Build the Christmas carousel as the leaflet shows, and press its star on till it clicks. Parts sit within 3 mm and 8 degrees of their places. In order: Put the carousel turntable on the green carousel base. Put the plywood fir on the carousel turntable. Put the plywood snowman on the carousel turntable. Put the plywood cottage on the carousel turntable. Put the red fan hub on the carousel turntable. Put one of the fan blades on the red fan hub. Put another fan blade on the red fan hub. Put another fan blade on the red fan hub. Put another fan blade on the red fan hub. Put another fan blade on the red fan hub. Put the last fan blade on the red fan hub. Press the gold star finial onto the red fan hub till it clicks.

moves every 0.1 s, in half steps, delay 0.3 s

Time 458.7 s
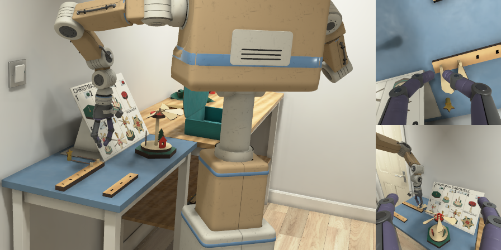C516 R543557754402507480480502598126t500426646i500574647e642568725 L432647688500600501450501414012t500515646i500486646e412537655

L493538489
L501530496500498500500
L502514499
L502504499
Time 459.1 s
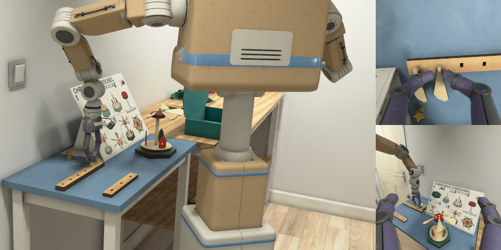C516 R543556753402507480480502598126t500426646i500574647e642567725 L426656680500600500467500406012t500515646i500486646e412541650

hold
hold
hold
hold
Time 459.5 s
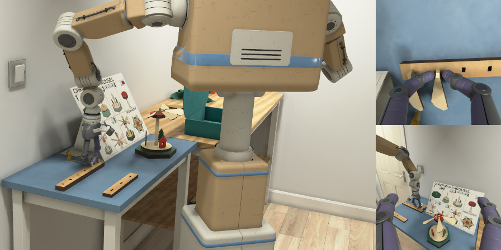C516 R543556754402507480480502598126t500426646i500574647e642568725 L426661680500600500468500405012t500515646i500486646e413544651

L502496501
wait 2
Li500501500
Lt500496500i500505500
hold
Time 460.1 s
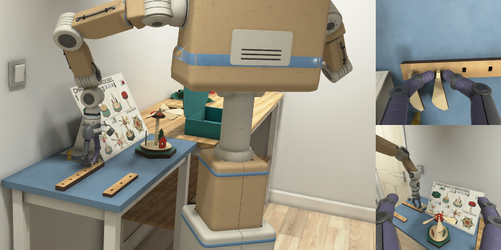C516 R543556754402507480480502598126t500426646i500574647e642568725 L426661680500600500468500405012t500515646i500486646e413544651

Lt500496500i500505500
Lt500496500i500505500
Lt500499500i500502499
Lt500491496i500514493
Lt500483491i500526485
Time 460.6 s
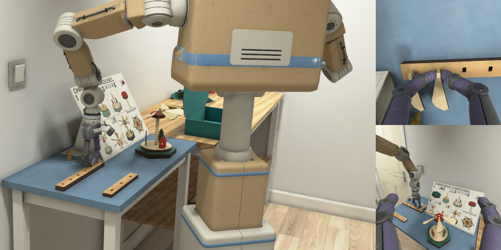C516 R543556753402507480480502598126t500426646i500574647e642568725 L426661680500600500468500405004t500511646i500490647e413544651

Lt500478487i500532479
L502488499i500531480
L502476499t500484492i500524487
L508460507502502501500t500490496i500516493
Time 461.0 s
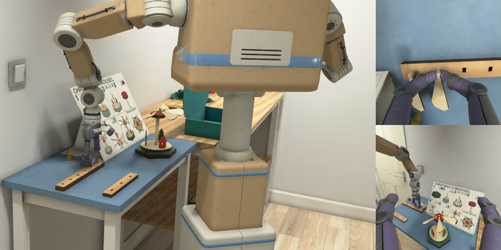C516 R543556753402507480480502598126t500426646i500574647e642568725 L426661680500600500468500405000t500509645i500493646e413545651

L519444520506506502500
L529430534511510503500
L539420545515514505500t500488494i500518491
L545418553515516505500t500485492i500522488e497468516
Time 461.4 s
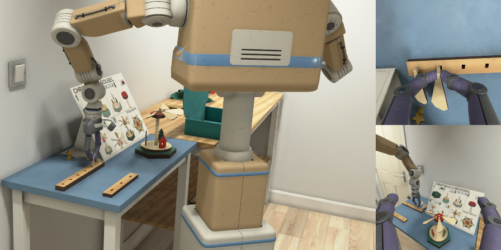C516 R543556753402507480480502598126t500426646i500574647e642568725 L427655681500600501467501406001t500509645i500492646e412542649

L547422558515516505500t500483491i500525485e501470530
L552430562515516505500t500481490i500529483e508476542
L557440567515516505500t500479488i500532480
L560450572515514505500t500480489i500529482
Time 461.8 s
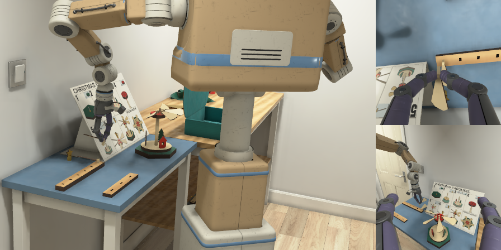C516 R543556753402507480480502598126t500426646i500574647e642567725 L435638692497599512457510410000t500509645i500492646e410535649

L563460575515514505500t500486493i500521489
L566466578517516505500t500490495i500516492
L566468580517516505500
L564470578515516505500e541490571
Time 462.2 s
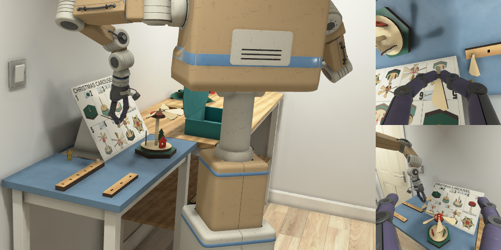C516 R543556754402507480480502598126t500426646i500574647e642567725 L447627707496597524447518417000t500509645i500493646e412531659

L564468578515514505500t500489495
L562468577517514505500
L561470575517514505500
L554480564513514504500
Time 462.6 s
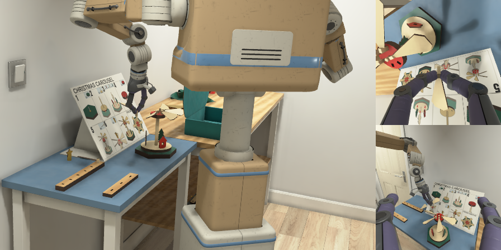C516 R543556754402507480480502598126t500426646i500574647e642568725 L461620725496593536436525427001t500510645i500493646e420530674

L540494548510510503500
L521510527508506500500t500487494i500518491
L508522509t500489495i500516492
L501520498t500487494i500518491
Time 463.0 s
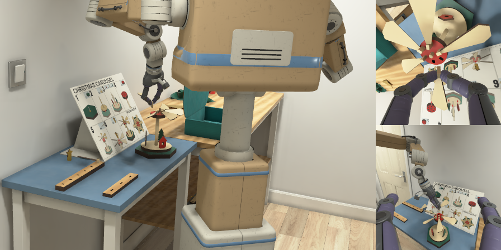C516 R543556754402507480480502598126t500426646i500574647e642568725 L474615741497589546429530437001t500510645i500493646e430529686

Lt500489495i500516492
hold
hold
hold
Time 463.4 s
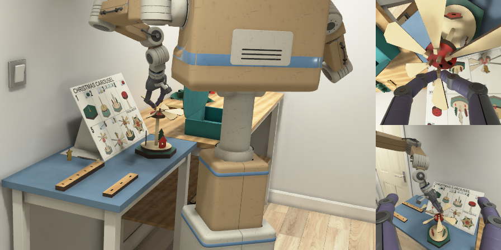C516 R543556754402507480480502598126t500426646i500574647e642568725 L475619744498588548428532439000t500510645i500493646e433533687

hold
L499498496
hold
L499498496
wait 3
L501498498498498501500
L500498500496496501500
L500500500
L498504499
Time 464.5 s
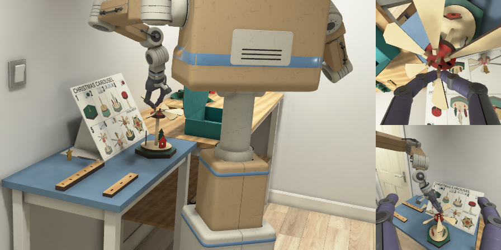C516 R543556754402507480480502598126t500426646i500574647e642568725 L475619743498588548428532439001t500510645i500493646e432533687

L500506494
L500502492498500499500
L499498498485498502500
L500496506472498502500e540478535
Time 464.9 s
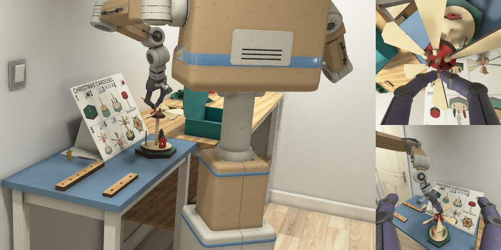C516 R543556754402507480480502598126t500426646i500574647e642568725 L475620744497589546429530437001t500510645i500493646e434533688

L501496511464498502500t500487494i500518491
L500496513464498502500t500488495i500516492
L500498513466500502500t500489495
L499502510468500501500
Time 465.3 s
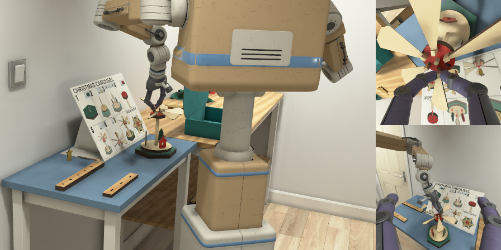C516 R543556753402507480480502598126t500426646i500574647e642568725 L475621744496593536429523434001t500510645i500493646e438532691

L498504506476498497500
L497506503483498495500
L496506501
L499502498499500498500
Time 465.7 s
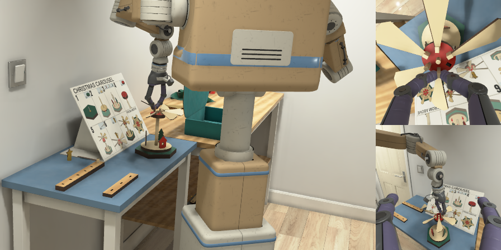C516 R543556754402507480480502598126t500426646i500574647e642568725 L475622746495599511429504430001t500510645i500493646e450529699

L499500496
hold
hold
hold
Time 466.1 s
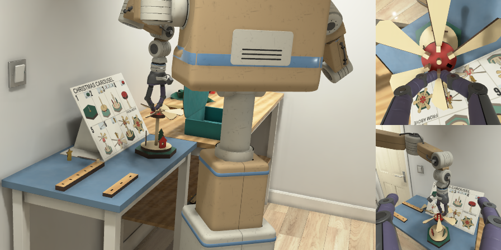C516 R543556754402507480480502598126t500426646i500574647e642568725 L475623747497600503430500429001t500510645i500493646e455530701

hold
hold
hold
hold
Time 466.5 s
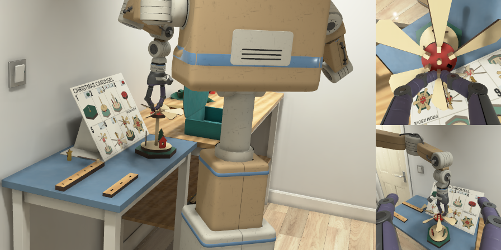C516 R543556754402507480480502598126t500426646i500574647e642568725 L475623747498600503430501429001t500510645i500493646e455531701

hold
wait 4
L501496498500516500500
L502496499500534500500
L504498499500538500500
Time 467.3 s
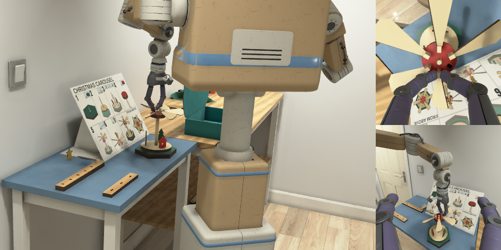C516 R543556754402507480480502598126t500426646i500574647e642568725 L475623747498600503430501429001t500510645i500493646e455531701

L506498500500538500500
L506498500500538500500
L506496500500538500500
L504496499500538500500
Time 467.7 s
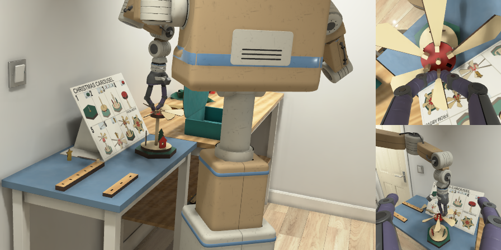C516 R543556754402507480480502598126t500426646i500574647e642568725 L476623747498600503417500444001t500510645i500493646e456530701

L505496497500538500500
L506498495500538500500
L507498496501538498500
L506498495500538500500e511488503
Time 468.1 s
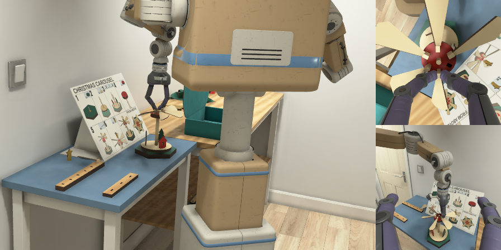C516 R543556754402507480480502598126t500426646i500574647e642568725 L478623748499600504405500470001t500510645i500493646e458528702

L506498495500538500500
L507496496500538500500
L506496495500534500500
L501496496502522501500
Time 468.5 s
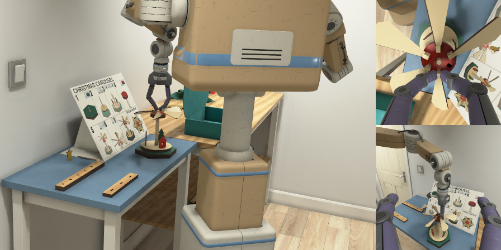C516 R543556754402507480480502598126t500426646i500574647e642568725 L479623748500600503400500498001t500510645i500493646e458526702

hold
hold
Lt500491496i500512495
L499498496t500497499i500504499
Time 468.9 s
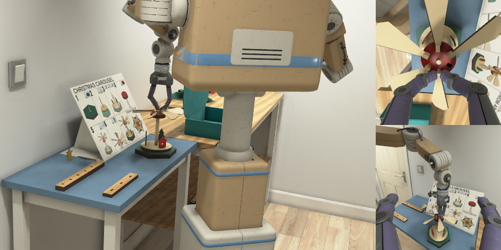C516 R543556754402507480480502598126t500426646i500574647e642568725 L480623748501600504402500522001t500510645i500493646e459525703

Lt500501500i500499500
Lt500503500i500497500
Lt500503499i500497499
Lt500502500
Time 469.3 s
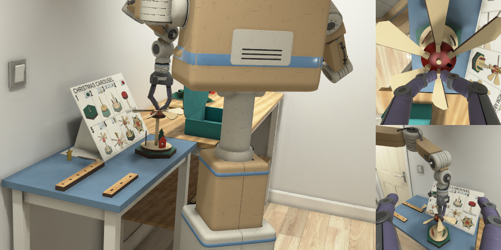C516 R543556754402507480480502598126t500426646i500574647e642568725 L480623748501600504402500522001t500510645i500492646e459525703

Li500497500
hold
L497494495t500501500
L497476495
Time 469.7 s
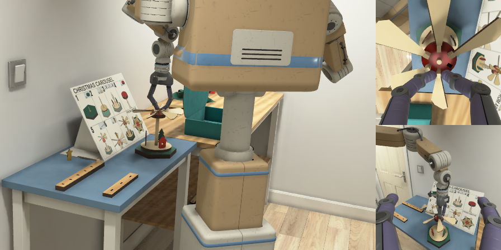C516 R543556754402507480480502598126t500426646i500574647e642568725 L480623748501600504402500522008t500513645i500489646e459525703

L494456492500498500500i500499500
L479458473499486498500
L460470452498474499500
L450486439498466499500
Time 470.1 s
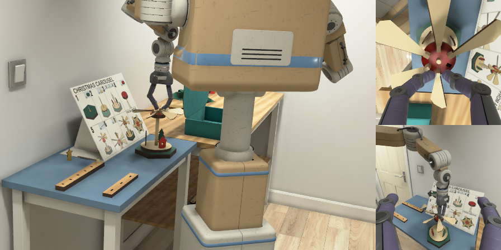C516 R543556754402507480480502598126t500426646i500574647e642568725 L480621748501600504402500522011t500514646i500487646e458523702

L446494436498464499500
L445500433498462499500
L447502434498462499500
L450508437498462499500e448502459
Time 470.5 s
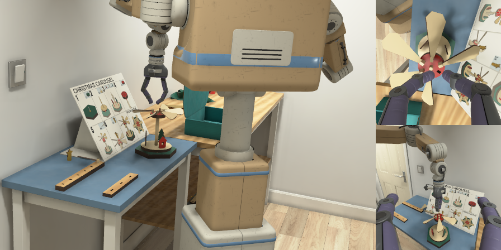C516 R543556754402507480480502598126t500426646i500574647e642568725 L473615740501600504400500506012t500515646i500486646e446519698

L451514441498462499500
L452520444498462499500
L454526444498462499500
L455534447498464499500
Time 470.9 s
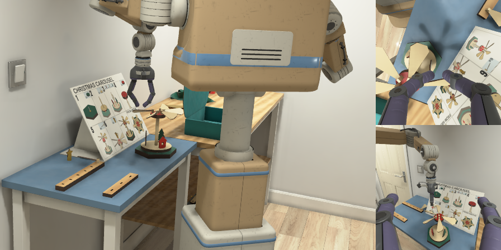C516 R543556754402507480480502598126t500426646i500574647e642568725 L462616727500600503403501477012t500515646i500486646e432520688

L459540450498464499500
L460546452500462500500
L460552452500462500500
L460554452500462500500
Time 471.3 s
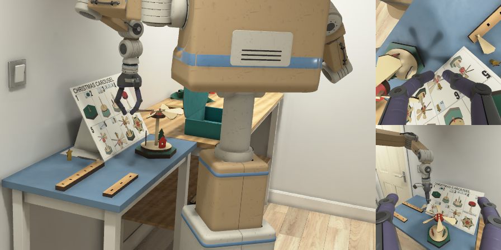C516 R543556754402507480480502598126t500426646i500574647e642568725 L451623715500600502413501450012t500515646i500486646e423524678

L460554452500462500500
L464554454500464500500
L464556454500462500500e492528470
L463554456500462500500
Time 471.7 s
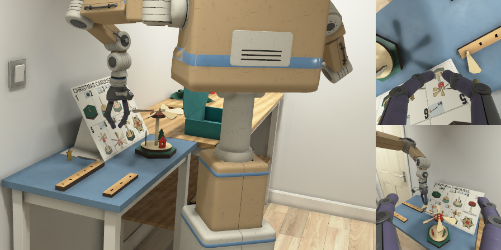C516 R543556754402507480480502598126t500426646i500574647e642568725 L442634705500600501431501428012t500515646i500486646e417531669

L465552458500466500500
L473552465500474500500
L482550476500482500500
L491546487500490500500
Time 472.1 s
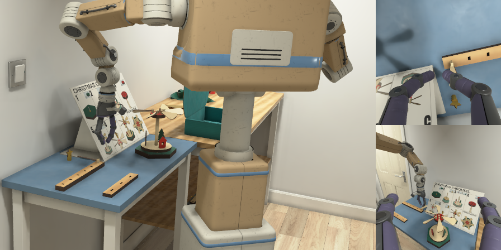C516 R543556754402507480480502598126t500426646i500574647e642567725 L434647696500600500454500411012t500515646i500486646e415537662

L499536496
L502518499
hold
hold
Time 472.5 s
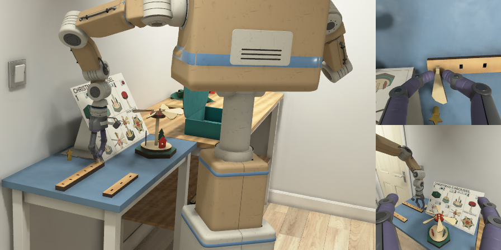C516 R543556753402507480480502598126t500426646i500574647e642567725 L429658691500600500468500405012t500515646i500486646e416544659

hold
hold
L502498501
hold
hold
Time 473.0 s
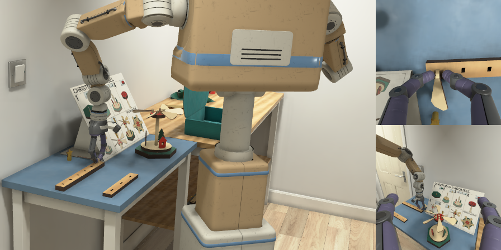C516 R543556753402507480480502598126t500426646i500574647e642567725 L429661691500600500468500405012t500515646i500486646e417546660

L502496499
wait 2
Lt500496500i500504500
hold
Lt500496500i500504500
Lt500496500i500504500
